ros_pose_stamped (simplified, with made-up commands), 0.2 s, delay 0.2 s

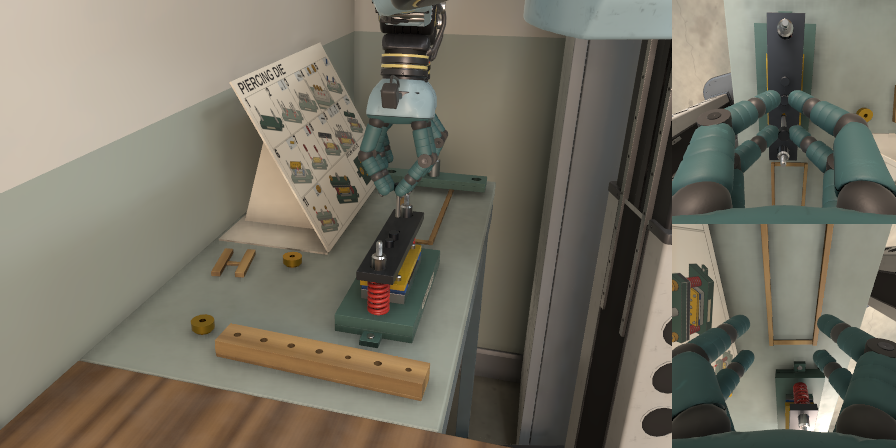R 276 -130 937, 0 0 -100, -96 27 0, 57, tips 18 -37 131, 19 36 131, -19 36 130, -19 -37 131. L 315 118 985, 5 21 -98, 96 -27 0, 6, tips 19 11 131, 19 -11 131, -19 -12 131, -19 12 132. Base. Camera 376 906 1273, 2 -92 -40, -100 -2 -1
right_pose: {position: {x: 0.2762, y: -0.1304, z: 0.9365}, orientation: {x: 0.603, y: -0.798, z: 0.000, w: 0.001}}
right_gripper: {position: 0.0567}
right_thumb: {thumb_x: 0.0184, thumb_y: -0.0367, thumb_z: 0.1313}
right_index: {index_x: 0.0186, index_y: 0.0362, index_z: 0.1305}
right_middle: {middle_x: -0.0186, middle_y: 0.0361, middle_z: 0.1305}
right_ring: {ring_x: -0.0186, ring_y: -0.0373, ring_z: 0.1312}
left_pose: {position: {x: 0.3145, y: 0.1180, z: 0.9848}, orientation: {x: -0.793, y: -0.600, z: -0.085, w: 0.067}}
left_gripper: {position: 0.0057}
left_thumb: {thumb_x: 0.0186, thumb_y: 0.0111, thumb_z: 0.1313}
left_index: {index_x: 0.0186, index_y: -0.0108, index_z: 0.1309}
left_middle: {middle_x: -0.0186, middle_y: -0.0122, middle_z: 0.1314}
left_ring: {ring_x: -0.0186, ring_y: 0.0122, ring_z: 0.1316}
base: {forward: 0.0000, left: 0.0000, turn_left: 0.000}

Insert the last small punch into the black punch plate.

right_pose: {position: {x: 0.2758, y: -0.1295, z: 0.9367}, orientation: {x: 0.603, y: -0.798, z: 0.000, w: 0.001}}
right_gripper: {position: 0.0570}
right_thumb: {thumb_x: 0.0184, thumb_y: -0.0369, thumb_z: 0.1313}
right_index: {index_x: 0.0186, index_y: 0.0365, index_z: 0.1306}
right_middle: {middle_x: -0.0186, middle_y: 0.0365, middle_z: 0.1305}
right_ring: {ring_x: -0.0186, ring_y: -0.0370, ring_z: 0.1312}
left_pose: {position: {x: 0.3133, y: 0.1124, z: 0.9639}, orientation: {x: -0.793, y: -0.600, z: -0.083, w: 0.062}}
left_gripper: {position: 0.0060}
left_thumb: {thumb_x: 0.0186, thumb_y: 0.0108, thumb_z: 0.1315}
left_index: {index_x: 0.0186, index_y: -0.0113, index_z: 0.1312}
left_middle: {middle_x: -0.0186, middle_y: -0.0067, middle_z: 0.1295}
left_ring: {ring_x: -0.0186, ring_y: 0.0067, ring_z: 0.1296}
base: {forward: 0.0000, left: 0.0002, turn_left: 0.000}
